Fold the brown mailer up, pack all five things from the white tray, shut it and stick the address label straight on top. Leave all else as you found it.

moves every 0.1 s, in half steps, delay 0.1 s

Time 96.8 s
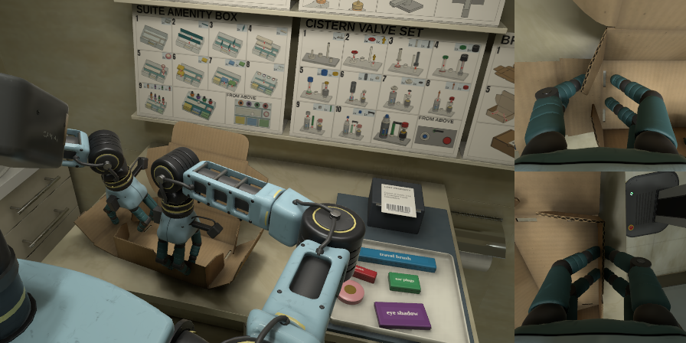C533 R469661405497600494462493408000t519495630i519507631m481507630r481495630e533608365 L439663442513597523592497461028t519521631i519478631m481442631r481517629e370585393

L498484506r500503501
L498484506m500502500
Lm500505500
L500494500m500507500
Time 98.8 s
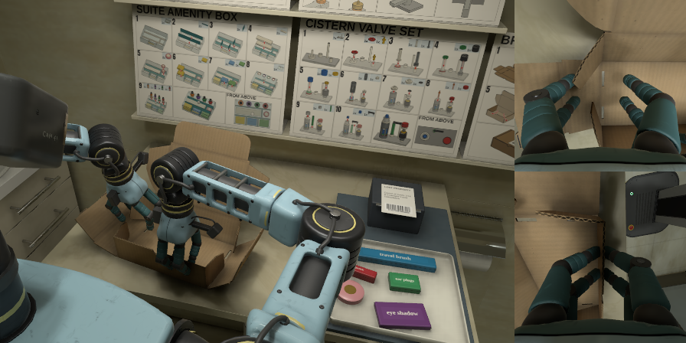C533 R469661405497600494462493408000t519495630i519508631m481507630r481495630e533608365 L440661443513597523592497461061t519539631i519461631m481461631r481538631e370584393

L505500496500502500500
L505502496
L506502495
L506502495
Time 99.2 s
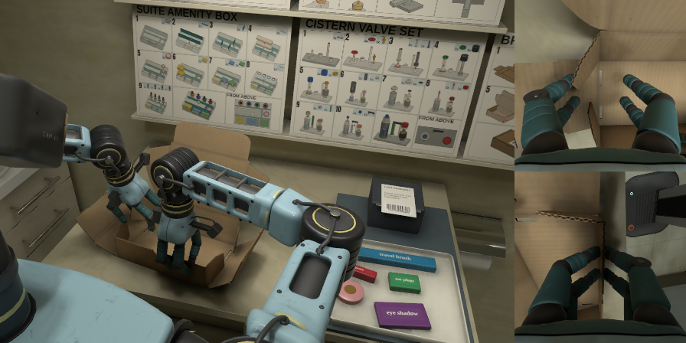C533 R469661405497600494462493408000t519495630i519508631m481507630r481495630e533608365 L441661442513597523592497461062t519539631i519461631m481461631r481538631e371584393

L505502496
L505502496
hold
L504500498
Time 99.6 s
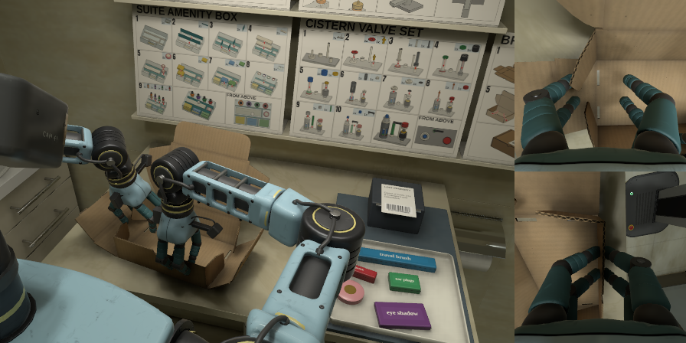C533 R469661405497600494462493408000t519495630i519508631m481507630r481495630e533608365 L442661441513597523592497460062t519539631i519461631m481461631r481538631e371584393

hold
hold
hold
L498506489
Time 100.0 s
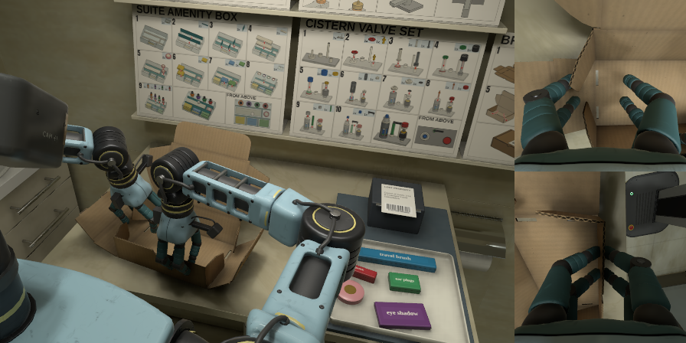C533 R469661405497600494462493408000t519495630i519508631m481507630r481495630e533608365 L442661441513597523592497460062t519539631i519461631m481461631r481538631e372584393

L499510477t500495500i500505500m500505500r500495500
L499510474
L499508482t500495500m500505500r500495500
L497506490t500495500i500505500m500500499r500495500
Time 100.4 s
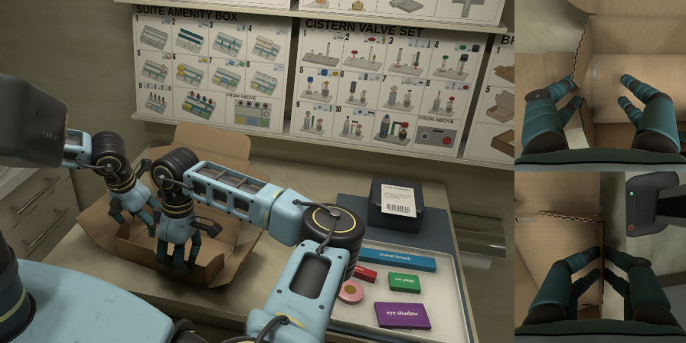C533 R469661405497600494462493408000t519495630i519508631m481507630r481495630e533608365 L442662438513596523592497461054t519535631i519464631m481464631r481535631e371584393

Lt500495500i500505500m500499500r500495500
L497502498t500495500i500505500r500495500
Lt500495500i500505500r500495500
L497500500t500495500i500506500r500494500
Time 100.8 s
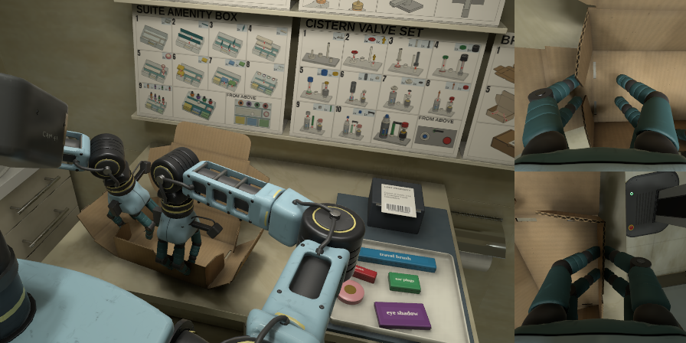C533 R469661405497600494462493408000t519495630i519508631m481507630r481495630e533608365 L442663437513596523592497460044t519529631i519468632m481464631r481530631e370584393

L497500500t500495500i500506500r500494500
L497500500t500495500i500506500r500494500
L497500500t500495500i500506500r500494500
L497500500t500495500i500506500r500494500
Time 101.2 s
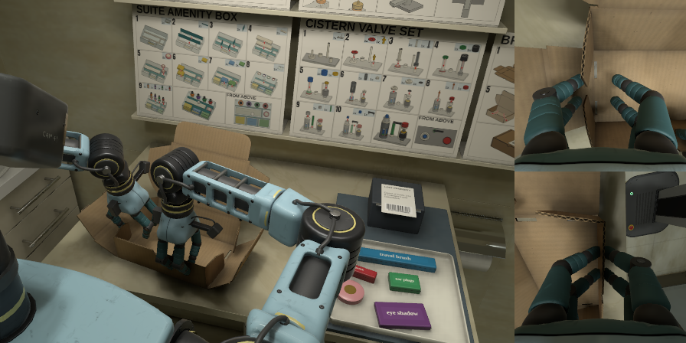C533 R469661405497600494462493408000t519495630i519508631m481507630r481495630e533608365 L441663437513597523592497460032t519523631i519474632m481464631r481523631e370584393

L497500500t500495500i500503500r500494500
L497500500t500495500i500500499r500494500
L497500500t500495500r500494500
L497500500t500495500r500494500
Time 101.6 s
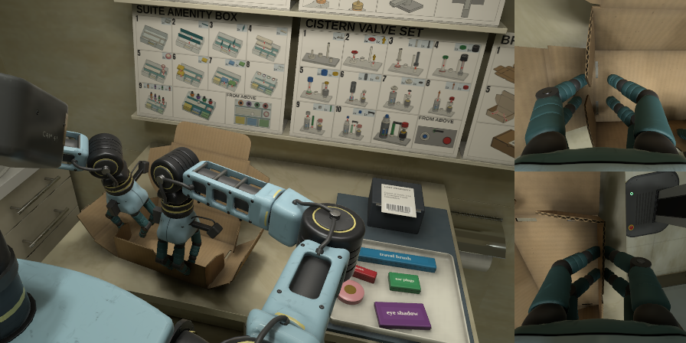C533 R469661405497600494462493408000t519495630i519508631m481507630r481495630e533608365 L441663438513597523592497461023t519516631i519477631m481464631r481516631e369584393

L497500500t500495500r500494500
L497500500t500495500r500494500
L497500500t500495500r500494500
L497500500t500495500r500494500
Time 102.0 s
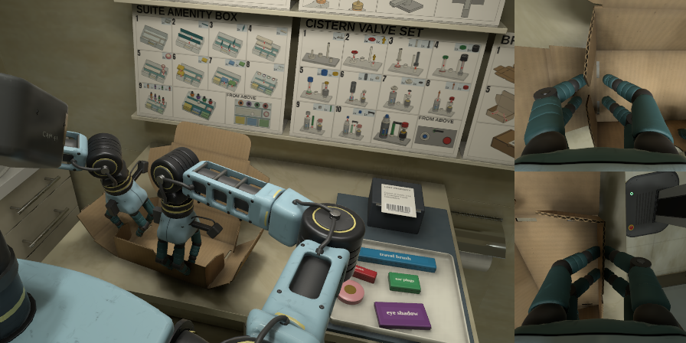C533 R469661405497600494462493408000t519495630i519508631m481507630r481495630e533608365 L441663438513597523592497461018t519510631i519476631m481464631r481509631e369584393

L497500500r500497500
L497500500t500496498i500508498m500509499r500493497
L497500500t500491495i500517495m500518497r500486492
L497500500t500486492i500525491m500526493r500479487
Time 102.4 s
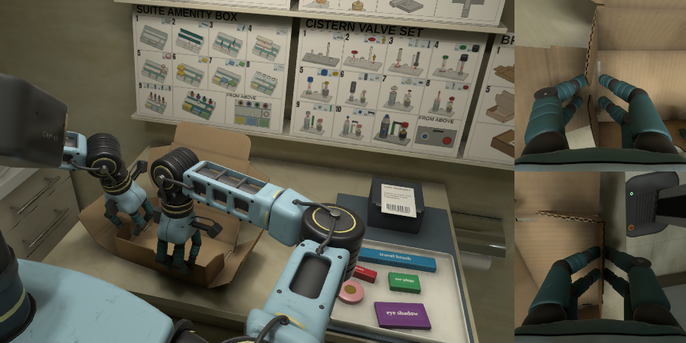C533 R469661405497600494462493408000t519495630i519508631m481507630r481495630e533608365 L440663438513597523592497460009t519505630i519479630m481468631r481503630e369584393

Li500521492m500522494r500482489
L499498502t500489495i500518492r500488493
Li500517493m500513496
hold
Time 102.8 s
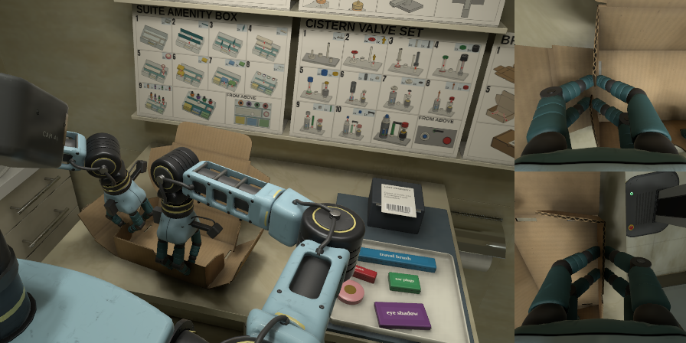C533 R469661405497600494462493408000t519495630i519508631m481507630r481495630e533608365 L440663438513597523592497461000t519500628i519487629m481479629r481494626e368584392

L498500499i500518492
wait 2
L506502495t500491495i500517493m500512497r500490494
L511504491t500493496i500514494m500509497r500492495
L511510488494500501500t500494497i500512495m500507498r500494497
